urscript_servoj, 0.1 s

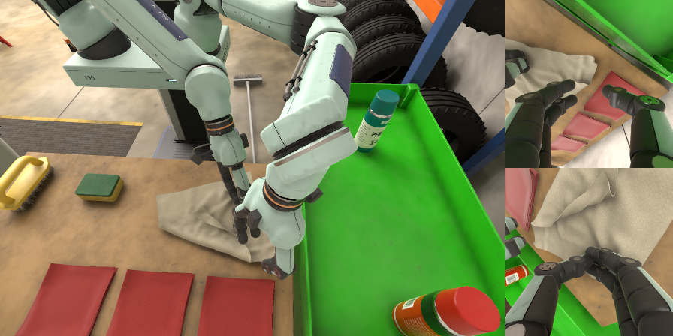R joints -46 77 7 70 133 -38 70, 570 374 819, 40 25 -88, -75 -47 -47, 0, tips 0 -4 174, 15 3 176, -15 3 176. L joints 51 73 83 66 131 -106 83, 714 424 878, 10 -18 -98, 82 57 -2, 45, tips 0 35 177, 15 -33 178, -15 -33 178. Torso joints 497. Camera 872 433 1345, -60 -6 -80, -8 100 -2
servoj([-0.8100, 1.3426, 0.1291, 1.2186, 2.3152, -0.6680, 1.2192]) # right
rq_move(255) # right
set_thumb([0.000, -0.004, 0.174]) # right
set_index([0.015, 0.003, 0.176]) # right
set_middle([-0.015, 0.003, 0.176]) # right
servoj([0.8845, 1.2778, 1.4557, 1.1597, 2.2831, -1.8489, 1.4450]) # left
rq_move(180) # left
set_thumb([0.000, 0.035, 0.177]) # left
set_index([0.015, -0.033, 0.178]) # left
set_middle([-0.015, -0.033, 0.178]) # left
set_torso([0.497])

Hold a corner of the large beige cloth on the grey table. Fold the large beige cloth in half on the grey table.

servoj([-0.8034, 1.3232, 0.1424, 1.2266, 2.3220, -0.6811, 1.2034]) # right
set_thumb([0.000, 0.017, 0.161]) # right
set_index([0.015, -0.014, 0.167]) # right
set_middle([-0.015, -0.014, 0.167]) # right
set_thumb([0.000, 0.034, 0.177]) # left
set_index([0.015, -0.032, 0.178]) # left
